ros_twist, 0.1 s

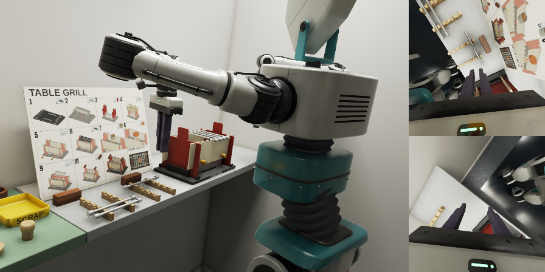R 437 -239 184, 0 0 -100, -71 70 -1, 66. L 391 257 127, 0 -1 -100, 100 -6 0, 14. Base. Camera -436 818 397, 73 -65 -21, -64 -76 12

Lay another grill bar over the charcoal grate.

right_twist: {linear: {x: 0.000, y: 0.000, z: 0.000}, angular: {x: 0.00, y: 0.00, z: 0.00}}
right_gripper: {position: 0.066}
left_twist: {linear: {x: -0.001, y: 0.109, z: -0.120}, angular: {x: 0.01, y: -0.04, z: 0.72}}
left_gripper: {position: 0.014}
cmd_vel: {linear: {x: 0.000, y: 0.000}, angular: {z: 0.00}}
